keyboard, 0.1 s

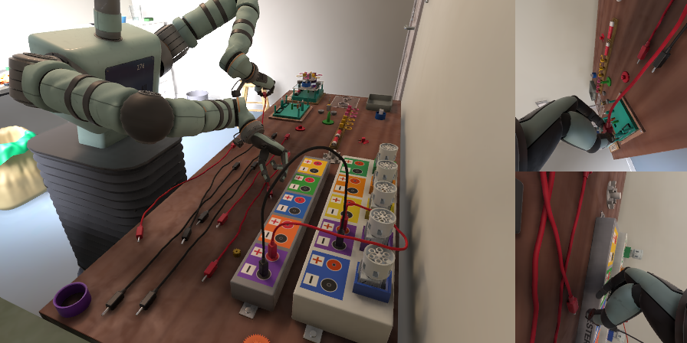R 36 393 632, 1 66 -75, 100 -2 0, 11, tips 13 22 104, 13 56 106, 5 36 62. L 21 312 1064, -2 69 72, -100 0 -3, 2, tips 14 -29 104, 13 -49 106, 6 -38 52. Base. Camera 437, -1 51 86, 100 1 0

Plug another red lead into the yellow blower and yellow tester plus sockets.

R> a1 f3 q1 L> x2
